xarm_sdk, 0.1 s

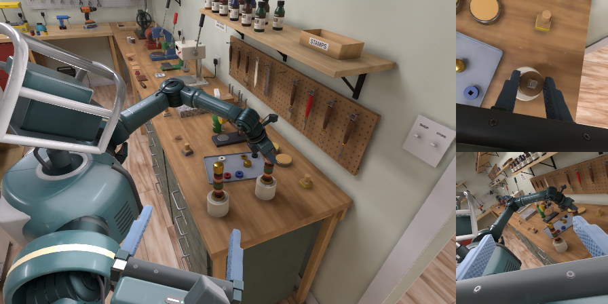R 259 -298 488, 34 94 -7, 90 -35 -26, 110. L 619 183 187, 52 7 -85, 12 -99 -1, 33. Base. Camera 235 -525 778, 24 77 -59, 96 -27 3
right.set_servo_cartesian([258.5, -298.5, 488.5, -104.8, -74.2, -5.7])
right.set_gripper_position(850)
left.set_servo_cartesian([618.8, 182.9, 187.1, -179.6, -31.4, 6.8])
left.set_gripper_position(255)
base.move(0.0, 0.0, 0.0)

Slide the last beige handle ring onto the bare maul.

right.set_servo_cartesian([258.6, -298.5, 488.4, -104.8, -74.2, -5.8])
left.set_servo_cartesian([618.8, 182.9, 172.7, -179.9, -31.5, 6.9])
left.set_gripper_position(210)
base.move(-0.1, 0.1, 0.0)
